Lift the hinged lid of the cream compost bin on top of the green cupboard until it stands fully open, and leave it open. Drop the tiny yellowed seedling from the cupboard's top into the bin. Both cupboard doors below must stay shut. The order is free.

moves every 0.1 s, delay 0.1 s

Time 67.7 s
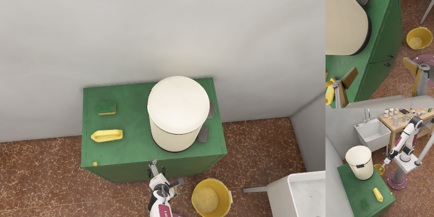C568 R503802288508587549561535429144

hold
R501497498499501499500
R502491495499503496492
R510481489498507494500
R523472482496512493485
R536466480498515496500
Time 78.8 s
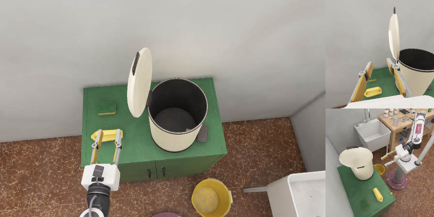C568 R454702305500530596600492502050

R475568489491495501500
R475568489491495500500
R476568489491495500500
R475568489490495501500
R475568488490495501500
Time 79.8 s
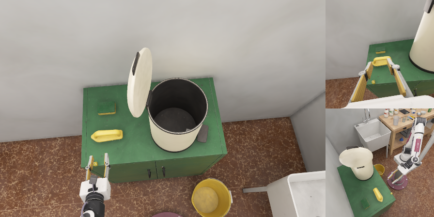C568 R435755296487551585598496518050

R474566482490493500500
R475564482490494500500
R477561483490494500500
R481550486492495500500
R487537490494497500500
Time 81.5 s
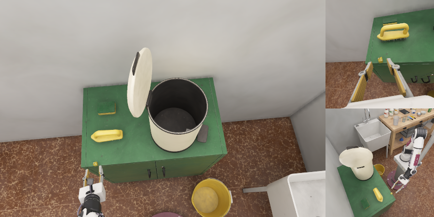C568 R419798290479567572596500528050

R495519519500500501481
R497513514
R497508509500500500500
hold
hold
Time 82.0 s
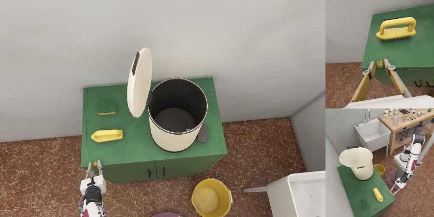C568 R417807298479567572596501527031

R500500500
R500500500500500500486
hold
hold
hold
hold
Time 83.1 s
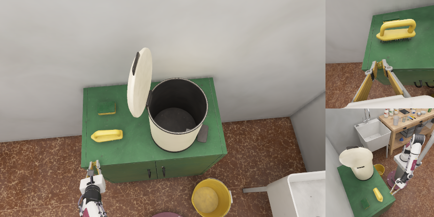C568 R417804299480567572596500527018

R500459500
R500464500
R500475500
R500486500
hold
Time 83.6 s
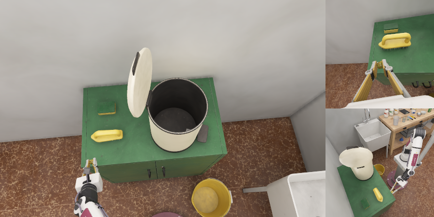C568 R417790299480567572596500527018

hold
hold
R509491502501498502500
R519482505501496504500
R533469509501494506500
R541461511500492507500
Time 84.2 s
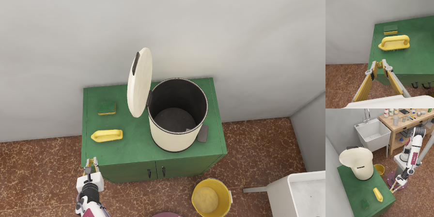C568 R418788299478566572596501528018

R546455511500492507500
R547454510501493507500
R547453509501494506500
R546452509501495504500
R543454508500496503500
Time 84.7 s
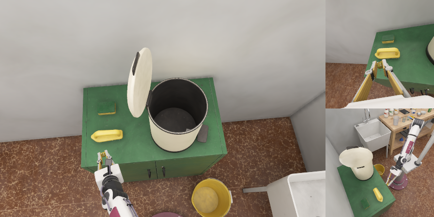C568 R437770304463562569591511539018

R538458506
R535463505
R536461505
R540455507500500499500
R544449507500500498500
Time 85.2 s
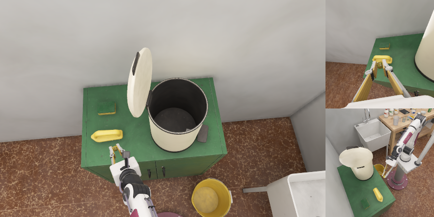C568 R452752307459561567589514543018

R547446508500501497500
R548446509500503497500
R549446510500505497500
R550449513500506496500
R552452517500506496500
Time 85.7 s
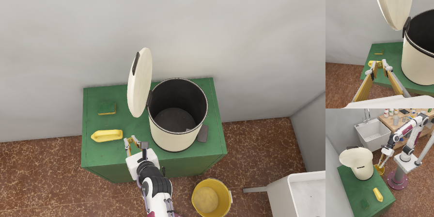C568 R471730310462562568591511541018

R555458523501507496500
R557466529501508496500
R558478534501508496500
R559490539501509496500
R558503542501509496500
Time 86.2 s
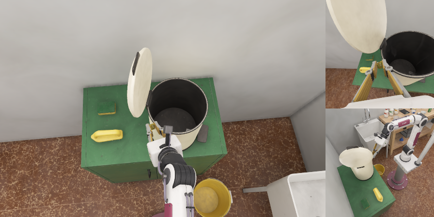C568 R491714318470564571594507533018

R556515543501509496500
R549527541501507496500
R539536537501506497500
R525538530501504498500
R512535522
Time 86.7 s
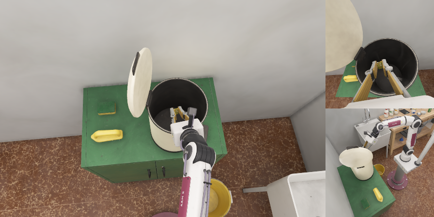C568 R513718335481565574597502523018

R504525513
R500514507
hold
hold
R500501500
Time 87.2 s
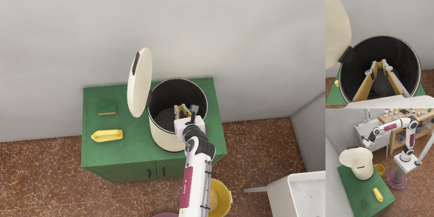C568 R518729343484564575598500520018

hold
R500500500500500500527
hold
hold
hold
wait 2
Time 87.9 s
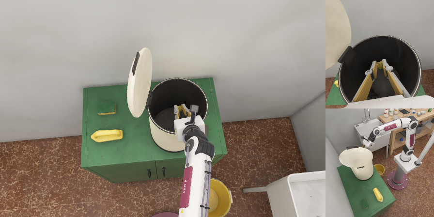C568 R518729343484564575598500520019

hold
hold
R500499498500500500506
R502492491
R503484482500500500511
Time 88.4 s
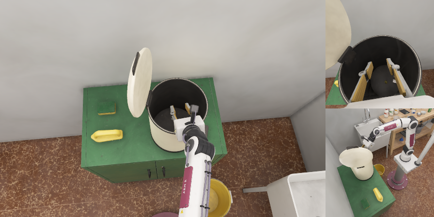C568 R518729343484564575598500520052

R506473472
R507466463500500500513
R508460458
R509458455500500500511
R508459457
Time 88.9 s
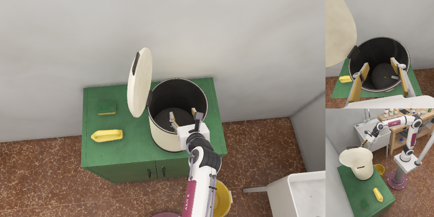C568 R520719332484564575598500520075

R508462460499500500505
R506470468
R505478476
R502488486
hold
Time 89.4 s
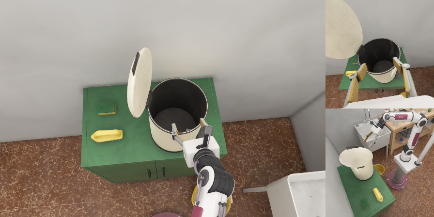C568 R523705317484564575598500520090

hold
hold
hold
hold
hold
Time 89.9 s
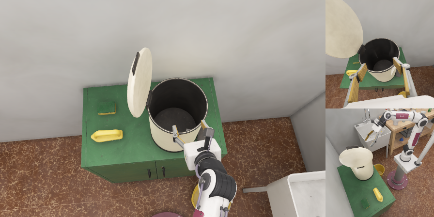C568 R523703315484564575598500520090

hold
hold
hold
hold
hold
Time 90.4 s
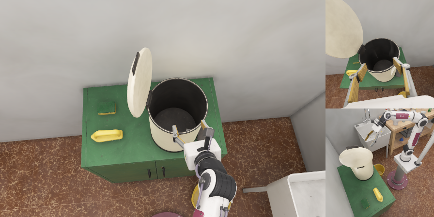C568 R523703315484564575598500520090

done
